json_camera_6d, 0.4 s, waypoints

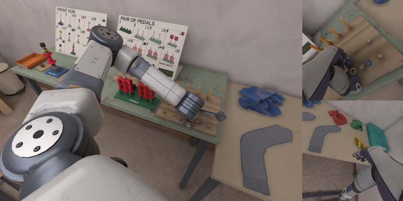R 574 304 96, 0 70 72, 74 -49 47, 96, tips 15 -12 123, 21 106 124, 4 106 125, -13 107 122, -28 104 102. L 176 87 667, 0 70 72, -40 66 -64, 16, tips 17 -25 106, 17 -69 107, 7 -43 74, -10 -40 66, -22 -39 59. Base. Head 47 46. Camera 535, 0 -70 -72
{"right": {"position": [0.574, 0.304, 0.096], "rotation": [-0.677, -0.528, 0.513, 0.736, -0.485, 0.471], "gripper": 0.096, "thumb": [0.015, -0.012, 0.123], "index": [0.021, 0.106, 0.124], "middle": [0.004, 0.106, 0.125], "ring": [-0.013, 0.107, 0.122], "little": [-0.028, 0.104, 0.102]}, "left": {"position": [0.176, 0.087, 0.667], "rotation": [0.915, 0.287, -0.283, -0.403, 0.659, -0.635], "gripper": 0.016, "thumb": [0.017, -0.025, 0.106], "index": [0.017, -0.069, 0.107], "middle": [0.007, -0.043, 0.074], "ring": [-0.010, -0.040, 0.066], "little": [-0.022, -0.039, 0.059]}, "base": [0.000, 0.000, 0.000], "head": [0.828, 0.800]}

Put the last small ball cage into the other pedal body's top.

{"right": {"position": [0.574, 0.304, 0.096], "rotation": [-0.677, -0.528, 0.513, 0.736, -0.485, 0.472], "gripper": 0.096, "thumb": [0.015, -0.012, 0.123], "index": [0.021, 0.106, 0.124], "middle": [0.004, 0.106, 0.125], "ring": [-0.013, 0.107, 0.122], "little": [-0.028, 0.104, 0.102]}, "left": {"position": [0.176, 0.088, 0.668], "rotation": [0.915, 0.288, -0.283, -0.403, 0.658, -0.636], "gripper": 0.009, "thumb": [0.017, -0.030, 0.106], "index": [0.017, -0.063, 0.107], "middle": [0.007, -0.043, 0.073], "ring": [-0.010, -0.040, 0.065], "little": [-0.021, -0.039, 0.059]}, "base": [0.000, 0.000, 0.000], "head": [0.827, 0.800]}
